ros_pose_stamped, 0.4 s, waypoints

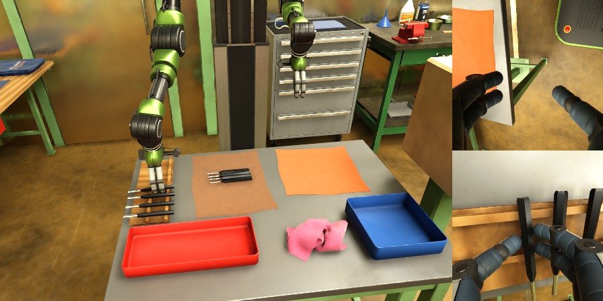R 578 -280 879, 21 4 -98, 96 17 21, 13, tips 0 -16 145, 12 14 147, -12 14 147. L 169 222 1019, 32 0 -95, -95 0 -32, 55, tips 0 37 146, 12 -36 147, -12 -36 147. Base. Camera 1425 -12 1560, -84 -4 -54, -3 100 -4
right_pose: {position: {x: 0.5777, y: -0.2797, z: 0.8794}, orientation: {x: 0.639, y: 0.762, z: 0.081, w: 0.067}}
right_gripper: {position: 0.0127}
right_thumb: {thumb_x: 0.0000, thumb_y: -0.0156, thumb_z: 0.1454}
right_index: {index_x: 0.0115, index_y: 0.0140, index_z: 0.1473}
right_middle: {middle_x: -0.0115, middle_y: 0.0145, middle_z: 0.1469}
left_pose: {position: {x: 0.1694, y: 0.2223, z: 1.0186}, orientation: {x: -0.697, y: 0.698, z: -0.114, w: 0.118}}
left_gripper: {position: 0.0551}
left_thumb: {thumb_x: 0.0000, thumb_y: 0.0366, thumb_z: 0.1456}
left_index: {index_x: 0.0115, index_y: -0.0356, index_z: 0.1471}
left_middle: {middle_x: -0.0115, middle_y: -0.0356, middle_z: 0.1471}
base: {forward: 0.0000, left: 0.0000, turn_left: 0.000}

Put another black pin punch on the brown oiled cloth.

right_pose: {position: {x: 0.5780, y: -0.2794, z: 0.8796}, orientation: {x: 0.639, y: 0.762, z: 0.081, w: 0.067}}
right_gripper: {position: 0.0000}
right_thumb: {thumb_x: 0.0000, thumb_y: -0.0057, thumb_z: 0.1411}
right_index: {index_x: 0.0115, index_y: 0.0038, index_z: 0.1438}
right_middle: {middle_x: -0.0115, middle_y: 0.0060, middle_z: 0.1437}
left_pose: {position: {x: 0.1689, y: 0.2222, z: 1.0186}, orientation: {x: -0.697, y: 0.698, z: -0.114, w: 0.118}}
left_gripper: {position: 0.0552}
left_thumb: {thumb_x: 0.0000, thumb_y: 0.0368, thumb_z: 0.1456}
left_index: {index_x: 0.0115, index_y: -0.0361, index_z: 0.1470}
left_middle: {middle_x: -0.0115, middle_y: -0.0361, middle_z: 0.1470}
